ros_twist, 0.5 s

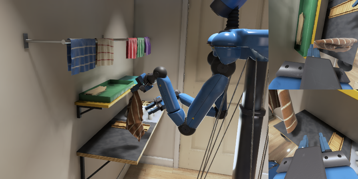R 504 -125 965, 79 39 -48, 59 -72 38, 40. L 557 89 1157, 75 -39 -53, -57 1 -82, 2. Base. Camera 213 1439 1468, 24 -95 -22, -97 -25 2

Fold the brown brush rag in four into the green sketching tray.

right_twist: {linear: {x: 0.000, y: 0.000, z: 0.000}, angular: {x: 0.00, y: 0.00, z: 0.00}}
right_gripper: {position: 0.040}
left_twist: {linear: {x: 0.000, y: 0.000, z: 0.000}, angular: {x: 0.00, y: 0.00, z: 0.00}}
left_gripper: {position: 0.000}
cmd_vel: {linear: {x: 0.000, y: 0.000}, angular: {z: 0.000}}
